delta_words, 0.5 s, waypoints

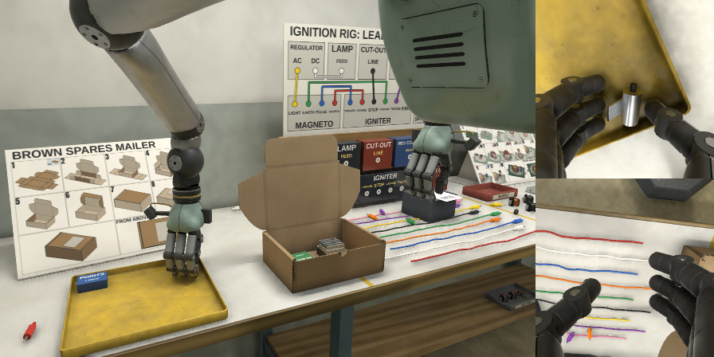R 369 238 813, 0 100 -1, -83 0 -56, 45, tips 0 -32 145, 23 31 147, 0 31 147, -23 31 147. L -177 393 759, -1 100 -5, 19 5 98, 36, tips 0 28 145, 23 -26 146, 0 -26 146, -23 -26 147. Base. Camera 416, 0 25 97, 100 1 0

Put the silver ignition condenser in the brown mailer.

R right 0 close 1t500500500i500500500m500500500r500500500 L right 2 down 1 away 3 close 24t500489500i500510500m500510500r500510500 B500500500
